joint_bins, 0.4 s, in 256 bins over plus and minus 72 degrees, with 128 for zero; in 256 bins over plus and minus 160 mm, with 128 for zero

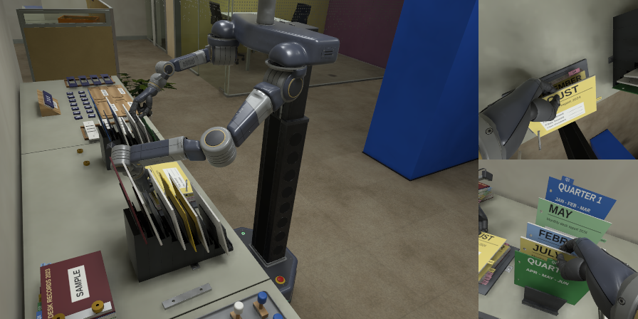R joints 107 76 -107 115 81 -39 17, 387 -319 180, 4 37 -93, 100 -6 2, 4, tips 22 69 107, 21 89 125, 4 86 125, -10 38 58, -21 38 55. L joints 11 62 -81 41 101 -89 42, 443 1 93, -87 -42 -28, -35 11 93, 0, tips 22 -68 109, 21 -79 127, 4 -77 127, -10 -38 58, -21 -37 55. Torso joints 632. Base. Camera 742 1070 795, -45 -74 -49, -87 48 6

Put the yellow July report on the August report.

128 127 127 127 128 129 127 23 127 125 130 128 128 128 128 131 128 128 128 128 128 128 128 128 128 128 128 128 128 128 0 128 128 128 128 128 128 128 128 128 128 128 128 128 128 128 128 128 128 128
